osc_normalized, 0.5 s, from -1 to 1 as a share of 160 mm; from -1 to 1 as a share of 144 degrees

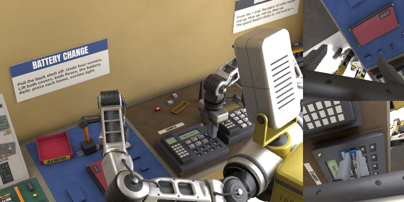R 324 -121 59, 0 0 -100, -94 35 0, 13. L 410 280 186, 0 0 -100, 45 -89 0, 110. Base. Camera -405 1052 1235, 52 -61 -60, -77 -64 -1

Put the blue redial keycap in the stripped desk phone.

[0.006, 0.004, -0.066, 0.000, 0.000, 0.000, 0.50, 0.000, 0.000, 0.000, 0.000, 0.000, 0.000, -1.00, 0.000, 0.000, 0.000]
